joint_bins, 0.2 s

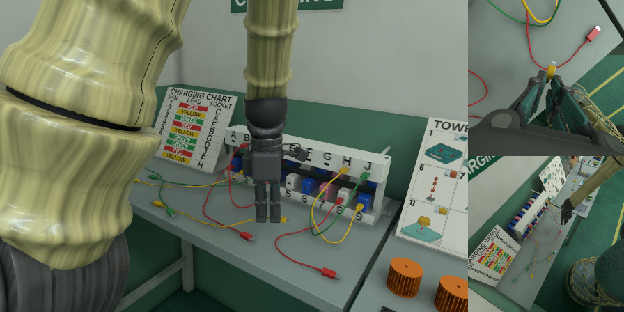R joints 161 13 3 134 -36 -31 102, 529 -268 85, 2 -8 -100, -95 -32 0, 12. Torso joints 501. Base. Camera -49 -472 435, 84 42 -34, 46 -89 2

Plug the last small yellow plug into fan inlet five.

119 139 140 115 111 118 93 19 128 128 128 128
